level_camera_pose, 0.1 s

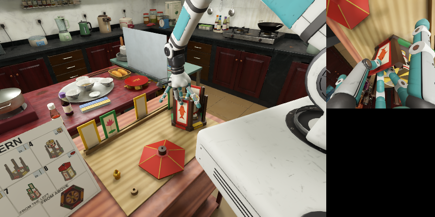R 80 466 746, 15 98 -9, 54 0 84, 6, tips 0 -10 148, 106 -34 135, 7 8 149, -7 9 148, -100 -32 139. Base. Camera 642, -2 56 83, 100 3 0
R520617437515598491554500584006t500500500i500500500m500500500r500500500l500500500 B500500500

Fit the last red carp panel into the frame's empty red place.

R520616436515598491554500584009t500498500m501501499r499501499
